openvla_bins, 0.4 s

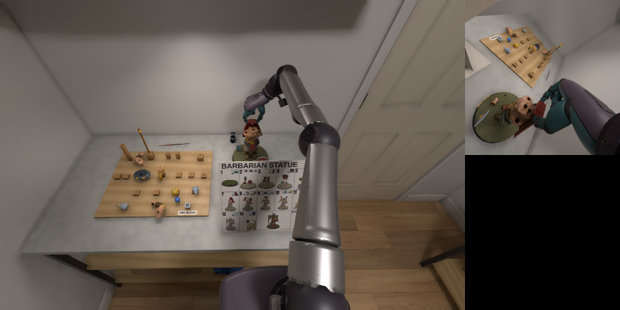R 88 -154 919, 0 57 82, -100 7 -5, 21, tips 15 22 124, 15 71 126, 6 45 63, -10 43 56, -22 42 51. Base. Camera 828, 0 -66 -75

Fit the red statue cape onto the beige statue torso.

128 131 131 128 128 128 17 128 128 128 128 128 128 128 128 128 128 128 128 128 128 128 128 128 128
